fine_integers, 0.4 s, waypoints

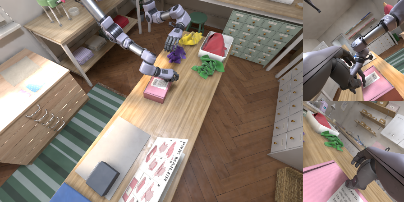R 646 28 902, 22 31 -93, 55 75 38, 50, tips 15 14 125, 23 80 125, 5 79 125, -11 40 66, -27 37 59. L 524 93 1048, 23 -52 -82, -33 75 -57, 51, tips 15 -14 124, 23 -79 125, 5 -80 125, -14 -80 122, -35 -80 109. Base. Camera 1047 -452 1669, -40 30 -87, 62 78 -2
64635,2812,90154,9257,28276,5531,5009,1476,1423,12466,2346,7967,12509,500,7896,12543,-1127,3969,6608,-2698,3729,5916,52404,9289,104848,-5936,28226,-8849,5053,1451,-1366,12380,2338,-7877,12503,500,-7961,12528,-1371,-7972,12161,-3499,-8004,10924,0,0,0

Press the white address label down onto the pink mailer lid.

64581,2516,90755,9239,28258,5544,5004,1456,1384,12433,2360,8012,12575,500,7880,12483,-1146,3967,6617,-2727,3727,5880,52512,9102,104894,-5931,28206,-8879,5105,1462,-1375,12382,2345,-7882,12500,500,-7967,12524,-1417,-7996,12129,-3473,-8014,10921,12,-14,-1
